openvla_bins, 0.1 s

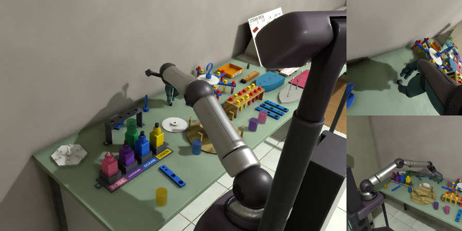R -13 -78 1626, -6 83 55, 30 -52 80, 22, tips 15 28 125, 24 65 126, 6 65 125, -10 40 66, -21 39 60. Base. Camera 880, 5 -83 -56

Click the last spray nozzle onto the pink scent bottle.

128 130 129 128 128 128 59 128 128 128 128 128 128 128 128 128 128 128 128 128 128 128 128 128 128
